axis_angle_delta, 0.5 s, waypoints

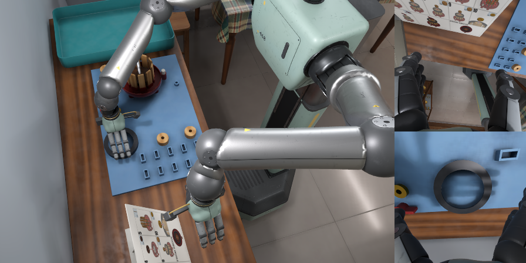R 657 -105 82, 1 0 -100, 12 99 0, 126, tips 0 -102 125, 23 102 129, 0 102 129, -23 98 133. L 532 359 347, 0 0 -100, 0 -100 0, 126, tips 0 76 145, 23 -74 147, 0 -74 147, -23 -74 147. Base. Camera 664 555 1183, -23 -44 -87, -91 40 4

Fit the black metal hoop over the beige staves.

right position: 0.0 -0.1 -3.6; rotation: 0.02 0.75 -0.66 0.7; thumb: 0.0 1.0 0.9; index: 0.0 -1.0 0.6; middle: 0.0 -1.2 0.7; ring: 0.0 -0.7 0.2
left position: 0.0 0.0 0.0
base: 0.0 0.0 0.0
